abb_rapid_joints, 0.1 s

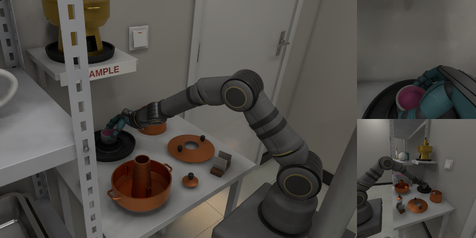R joints -19 38 -8 90 -53 -7 114, 661 182 860, 33 63 -71, 89 -45 0, 50, tips 13 8 104, 17 70 105, 3 70 105. Torso joints 442. Base. Camera -100 656 1427, 59 -64 -49, -71 -70 7
MoveAbsJ [-19.1,38.2,-7.9,89.9,-53.0,-6.7,113.9], vmax, fine, tool0;
g_MoveTo 49.6;
Set_thumb [13.4,7.9,104.5];
Set_index [17.5,69.9,105.5];
Set_middle [3.3,70.3,105.4];
Set_torso [441.5];
Set_base [0.0,0.0,0.0];

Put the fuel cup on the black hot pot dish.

MoveAbsJ [-22.9,40.3,-12.7,89.9,-49.3,-8.5,112.1], vmax, fine, tool0;
g_MoveTo 34.7;
Set_thumb [14.5,24.8,102.4];
Set_index [17.8,59.7,104.6];
Set_middle [3.6,64.2,104.5];
